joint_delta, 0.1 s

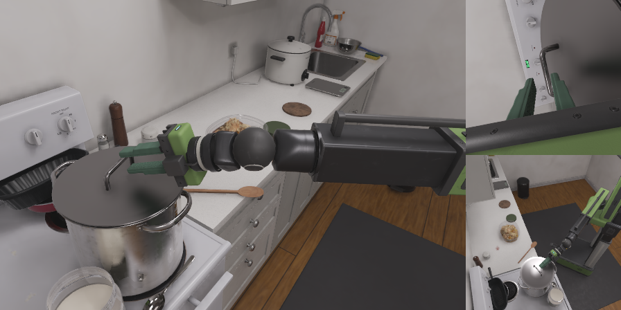R joints -79 194 -38 -25 130, 287 918 1224, 42 85 -33, -14 -30 -94, 27. Torso joints 803. Camera -253 837 1602, 80 -19 -57, -18 -98 6

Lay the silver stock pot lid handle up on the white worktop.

R505524540481467500
